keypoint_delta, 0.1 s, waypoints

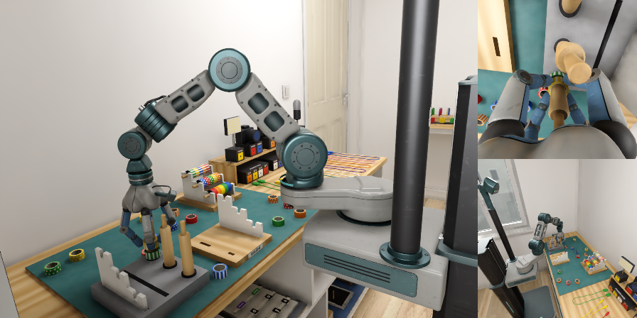R -264 414 792, 0 100 0, -97 0 -25, 34, tips 0 -25 157, 28 0 157, 0 28 157, -25 0 157. Base. Camera 1294, -2 26 97, 100 7 0

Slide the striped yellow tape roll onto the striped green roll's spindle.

R501504499485500497513499504t500504499i493501497m502493497r508501497 B500500500
